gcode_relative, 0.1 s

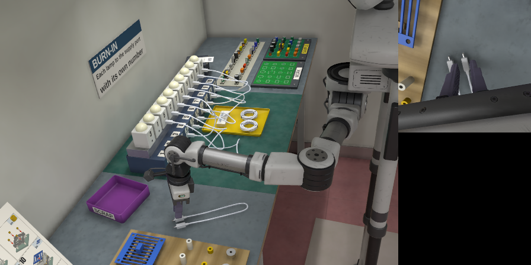R 689 399 40, 15 10 -98, 54 -84 0, 20. Base. Camera 209 1192 926, 35 -75 -56, -93 -34 -13

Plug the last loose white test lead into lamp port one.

G91 G1 X0.1 Y-0.4 Z-5.8
